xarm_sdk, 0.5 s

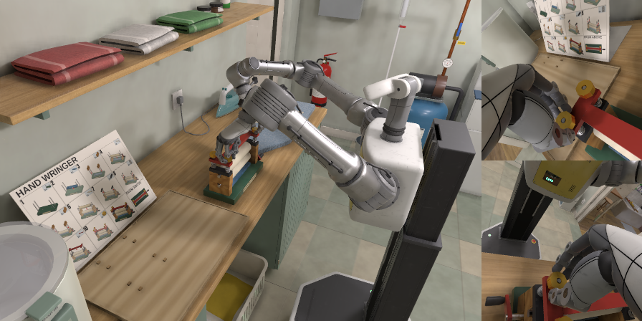R 556 -143 1061, 0 0 -100, -83 55 0, 21, tips 15 31 135, 26 68 136, 7 68 137, -11 44 71. L 575 106 1060, 0 0 -100, -55 -83 0, 22, tips 15 -30 135, 26 -68 136, 7 -69 136, -11 -43 71. Base. Camera 164 1111 1747, 28 -79 -54, -93 -35 3
right.set_servo_cartesian([555.9, -142.6, 1061.0, 179.8, -0.1, -123.7])
right.set_gripper_position(176)
right.move_thumb(15.3, 30.8, 134.8)
right.move_index(26.2, 68.5, 135.8)
right.move_middle(6.6, 68.4, 136.5)
right.move_ring(-10.6, 43.5, 71.0)
left.set_servo_cartesian([574.6, 105.6, 1060.0, -179.8, -0.1, -33.6])
left.set_gripper_position(183)
left.move_thumb(15.1, -30.0, 134.7)
left.move_index(26.1, -68.4, 135.9)
left.move_middle(7.0, -68.6, 136.2)
left.move_ring(-10.6, -43.3, 71.2)
base.move(0.0, 0.0, 0.0)

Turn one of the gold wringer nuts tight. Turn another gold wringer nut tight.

right.set_servo_cartesian([556.8, -143.6, 1060.0, 180.1, 0.1, -143.0])
right.set_gripper_position(39)
right.move_thumb(17.3, 49.9, 128.6)
right.move_index(24.6, 61.5, 132.6)
right.move_middle(6.6, 58.6, 131.9)
right.move_ring(-10.6, 43.6, 66.9)
left.set_servo_cartesian([575.1, 105.8, 1059.3, -179.8, 0.2, -52.9])
left.set_gripper_position(37)
left.move_thumb(17.3, -50.7, 128.2)
left.move_index(24.6, -60.2, 132.8)
left.move_middle(6.0, -61.1, 132.2)
left.move_ring(-10.6, -43.4, 66.6)
base.move(0.0, -0.2, 0.0)
